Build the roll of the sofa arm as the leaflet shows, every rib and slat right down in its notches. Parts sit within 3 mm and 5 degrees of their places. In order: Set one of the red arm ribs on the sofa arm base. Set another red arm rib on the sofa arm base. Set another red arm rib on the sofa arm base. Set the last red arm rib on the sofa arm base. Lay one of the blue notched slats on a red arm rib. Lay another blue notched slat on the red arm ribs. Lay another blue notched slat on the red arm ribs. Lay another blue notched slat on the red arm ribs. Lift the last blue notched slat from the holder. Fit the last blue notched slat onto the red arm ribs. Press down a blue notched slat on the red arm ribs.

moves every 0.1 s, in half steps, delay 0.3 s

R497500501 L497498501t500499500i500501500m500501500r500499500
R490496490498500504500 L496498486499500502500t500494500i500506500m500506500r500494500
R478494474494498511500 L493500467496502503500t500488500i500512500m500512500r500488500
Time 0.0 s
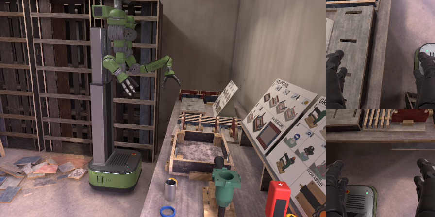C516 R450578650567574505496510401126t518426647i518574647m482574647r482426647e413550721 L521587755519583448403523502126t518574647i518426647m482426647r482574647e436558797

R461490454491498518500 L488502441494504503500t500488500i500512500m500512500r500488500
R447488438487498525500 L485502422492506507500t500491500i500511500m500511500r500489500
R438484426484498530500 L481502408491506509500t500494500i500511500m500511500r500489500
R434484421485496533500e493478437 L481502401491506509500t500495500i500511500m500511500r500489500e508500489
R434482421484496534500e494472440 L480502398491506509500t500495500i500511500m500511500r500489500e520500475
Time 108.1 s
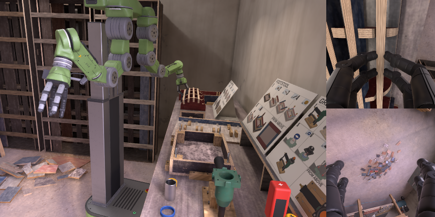C516 R410555431490591459525462411126t518426647i518574647m482574647r482426647e433538520 L550602744528596497405528512007t519511645i518488645m482488645r482511646e490546681

Lt500501500i500499500m500499500r500501500
Lt500501500i500499500m500499500r500501500
Lt500502500i500499500m500499500r500502500
Lt500503499i500498499m500498499
Lt500501499
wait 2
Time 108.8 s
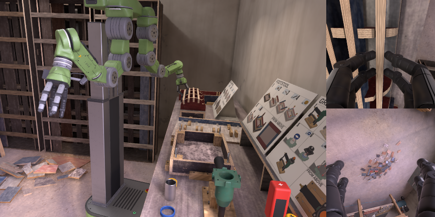C516 R410555431490591459525462411126t518426647i518574647m482574647r482426647e433538520 L550602743528596497405529512013t519514646i518485646m482485646r482514647e490546681

L497490501t500500501
L493470501
L487448502
L485430503r500502499
L491434484499494502500t500502500i500499501m500499501r500502500e496488491
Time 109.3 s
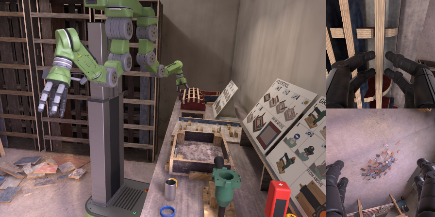C516 R410555431490591459525462411126t518426647i518574647m482574647r482426647e433538520 L549602743529596497405529512016t519515645i518483646m482483645r482515647e490546681

L505450448499482506500r500502500e497496469
Re499506497 L520472417497472510500t500502501r500502501e493498451
L528488402497468510500e491500445
L530500394496468512500e492506448
Re500500500 L530502394496466512500e491500454
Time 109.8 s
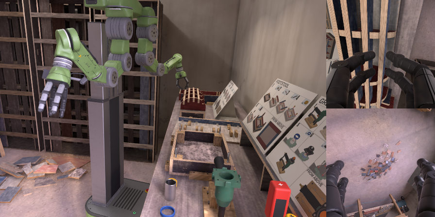C516 R410555431490591459525462411126t518426647i518574647m482574647r482426647e433537520 L548587739527596499404527507019t519517646i518482646m482483646r482517646e489544677

L528504397495466509500
L530504398495466509500
L528508397494466511500
L528508397494466511500
L527510399493466508500
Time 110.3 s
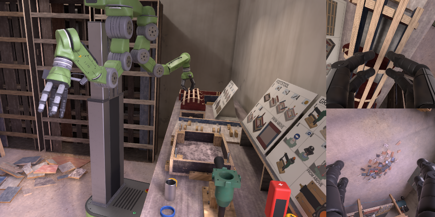C516 R410555430489591459525462411126t518426647i518574647m482574647r482426647e433538520 L556586712517598504404518476020t519518647i518482646m482482646r482518647e487544664

L529512400492466507500
L529512400492468507500
L529512400492468507500
L529514400492466507500
L528516402492466507500
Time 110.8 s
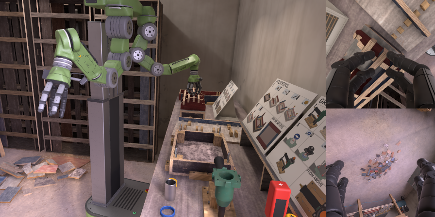C516 R410555430490591459525462411126t518426647i518574647m482574647r482426647e433538520 L564588684508600503416508447020t519518647i518482646m482482646r482518647e488540658

L526518401490466506500
L526516401490466506500
L528516402490466506500e538494480
L528518402490466506500e540496476
L528520402490468506500e538494475
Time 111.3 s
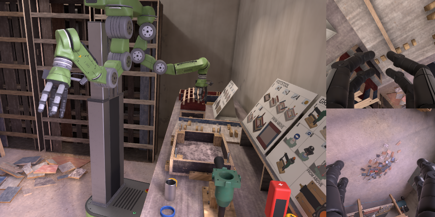C516 R410555430490591459525462411126t518426647i518574647m482574647r482426647e433538520 L573593657501600498436499423020t519518647i518482646m482482646r482518647e496536654

L528520402489468503500e538490473
L526520405489468503500e536492472
Re500500500 L523518415489470503500e533496472
L519514431492474502500
L513510450495482502500
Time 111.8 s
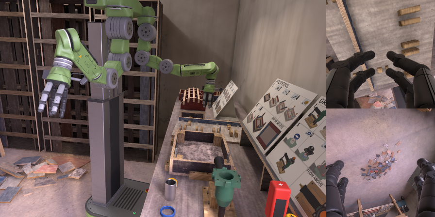C516 R410555430490591459525462411126t518426647i518574647m482574647r482426647e432539519 L581598630497599490462490408020t519518647i518482646m482482646r482518647e507534647

L508504473496490500500
hold
L499500502
hold
hold
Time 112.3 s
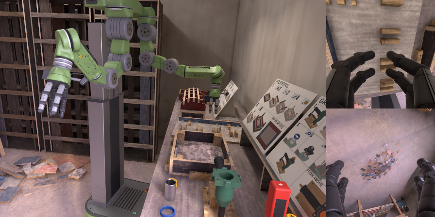C516 R410555430490591459525463411126t518426647i518574647m482574647r482426647e432539519 L586601613496599484481484403020t519518647i518482646m482482646r482518647e514533642

hold
hold
hold
L500498504
hold
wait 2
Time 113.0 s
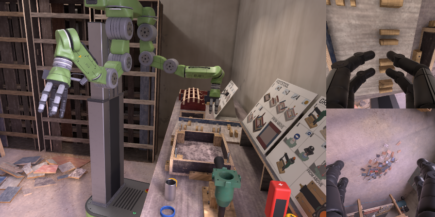C516 R410555430490591459525463411126t518426647i518574647m482574647r482426647e432539519 L586602613497599484481483403020t519518647i518482646m482482646r482518647e514533642

B499504500
B497515500
B494530500
B492544500
B491552500
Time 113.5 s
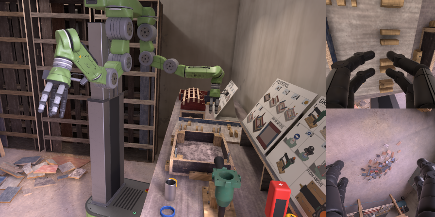C516 R410555431490591459525463411126t518426647i518574647m482574647r482426647e432539520 L586601614497599484481484403020t519518647i518482646m482482646r482518647e514533642

B490555500
B490551500
B492542500
B495527500
B498512500
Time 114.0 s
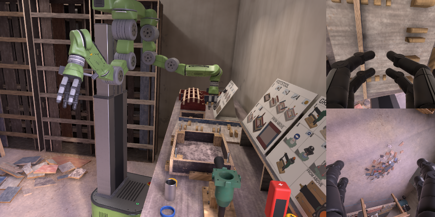C516 R413554458489590458525462411126t518426647i518574647m482574647r482426647e435539543 L590602641497598483482483403020t519518647i518482646m482482646r482518647e516533665

L496498486
hold
hold
hold
hold
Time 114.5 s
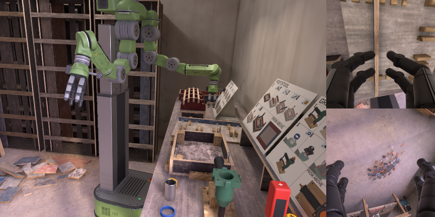C516 R414555466490591459525463411126t518426647i518574647m482574647r482426647e437539555 L590601649497599484481483403020t519518647i518482646m482482646r482518647e518533678

hold
hold
hold
hold
hold
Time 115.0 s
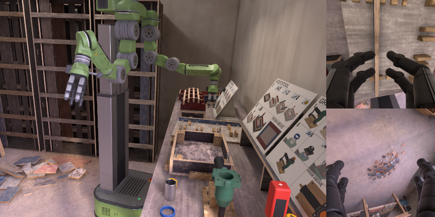C516 R414554467490590459525462411126t518426647i518574647m482574647r482426647e437539556 L591602650497599483482483403020t519518647i518482646m482482646r482518647e518533678

L499516502
L499536502
L499550502
L498554499
L497548496498500499500
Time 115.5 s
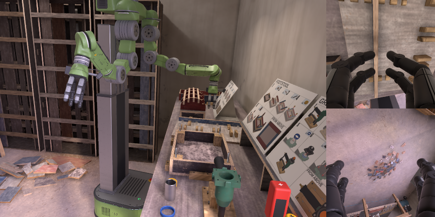C516 R414555466490591459525463411126t518426647i518574647m482574647r482426647e437539555 L590604649497599484481483403020t519518647i518482646m482482646r482518647e518533678

L499532497
L499516502
hold
hold
hold
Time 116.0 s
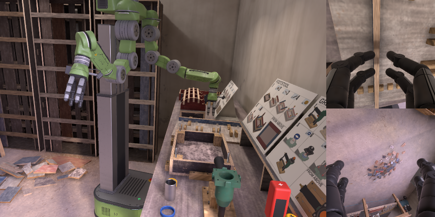C516 R414555466490591459525463411126t518426647i518574647m482574647r482426647e437539555 L591616648496598483481483403020t519518647i518482646m482482646r482518647e520537677

hold
hold
L499516502
L499534502500498500500
L498542504
L498540504
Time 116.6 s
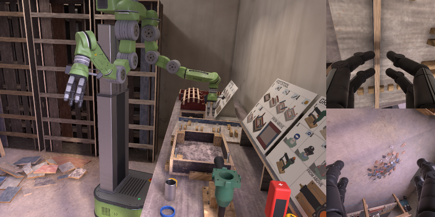C516 R414555466490591459525462411126t518426647i518574647m482574647r482426647e437539555 L591616648497598483481483403020t519518647i518482646m482482646r482518647e520537677

L500532504
L501522503
L499510502
hold
hold
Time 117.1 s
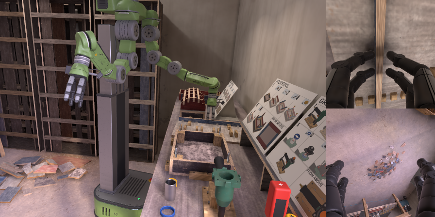C516 R414555466490591459525462411126t518426647i518574647m482574647r482426647e437539555 L591626648496598483482483403020t519518647i518482646m482482646r482518647e522539677

Lt500497500i500502500m500502500r500497500
L499500502t500495500i500505500m500504500r500494500
Lt500495500
Lt500495500i500505500m500504500r500494500
Lt500499500i500499500m500499500r500494500
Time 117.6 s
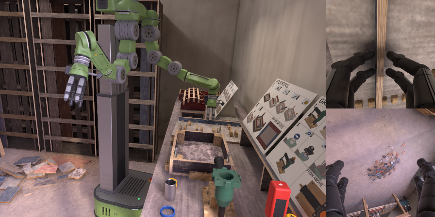C516 R414555466490591459525462411126t518426647i518574647m482574647r482426647e437539555 L591627648497598483482483403019t519517647i518482646m482483646r482518647e522539677

Lt500493497i500510496m500509497r500490496
Lt500480489i500529484m500528485r500472483
Lt500469480i500544469m500544470r500458468
Lt500467478i500547464m500546465r500456464
Lt500469479i500546465r500457466
